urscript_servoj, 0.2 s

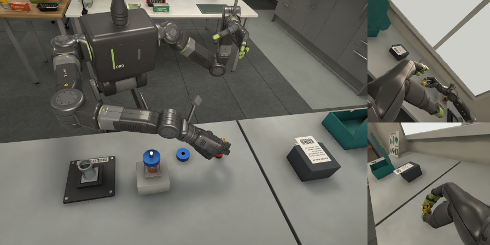R joints 98 13 -88 69 -91 32 -122, 649 140 84, -17 73 -66, 97 22 0, 18, tips 15 30 124, 23 64 125, 6 63 125, -10 41 59, -21 41 53. L joints 40 49 38 131 88 -86 93, 410 297 313, 36 -92 -16, -92 -38 8, 96, tips 15 12 123, 21 -106 124, 4 -106 125, -13 -107 122, -28 -104 102. Torso joints 155. Camera 961 -248 668, -57 39 -72, 50 86 7
servoj([1.7179, 0.2225, -1.5283, 1.1957, -1.5807, 0.5577, -2.1265]) # right
rq_move(207) # right
set_thumb([0.015, 0.030, 0.124]) # right
set_index([0.023, 0.064, 0.125]) # right
set_middle([0.006, 0.063, 0.125]) # right
set_ring([-0.010, 0.041, 0.059]) # right
set_little([-0.021, 0.041, 0.053]) # right
servoj([0.6907, 0.8524, 0.6608, 2.2927, 1.5386, -1.5091, 1.6174]) # left
rq_move(0) # left
set_thumb([0.015, 0.012, 0.123]) # left
set_index([0.021, -0.106, 0.124]) # left
set_middle([0.004, -0.106, 0.125]) # left
set_ring([-0.013, -0.107, 0.122]) # left
set_little([-0.028, -0.104, 0.102]) # left
set_torso([0.155])

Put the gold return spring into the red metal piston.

servoj([1.6784, 0.2173, -1.5384, 1.1819, -1.5956, 0.5259, -2.1437]) # right
rq_move(246) # right
set_thumb([0.015, 0.036, 0.122]) # right
set_index([0.023, 0.061, 0.125]) # right
set_middle([0.006, 0.061, 0.124]) # right
set_little([-0.021, 0.040, 0.054]) # right
